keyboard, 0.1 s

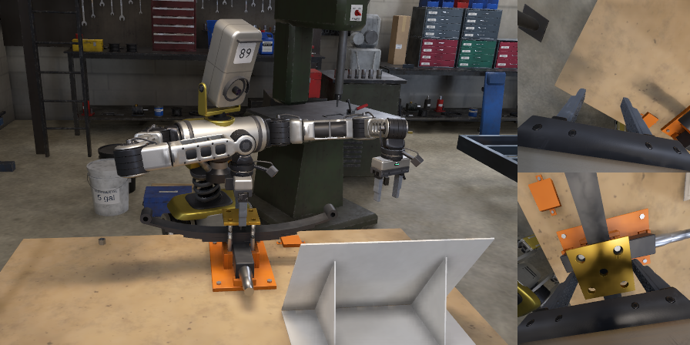R -32 563 1255, 0 100 0, 13 0 -99, 96. L 407 539 1373, 0 100 0, -88 0 -48, 64. Base. Camera 720, 1 33 94, 100 -3 0

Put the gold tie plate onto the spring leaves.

R> f2 x10
